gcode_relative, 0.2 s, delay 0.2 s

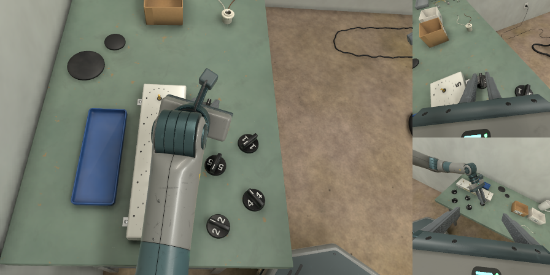R 458 -302 321, 51 54 -67, 79 -60 13, 128. L 667 -126 36, 23 -67 -70, -95 -32 0, 24. Camera 470 217 647, 22 -40 -89, -81 -59 6

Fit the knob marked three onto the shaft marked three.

G4 P0
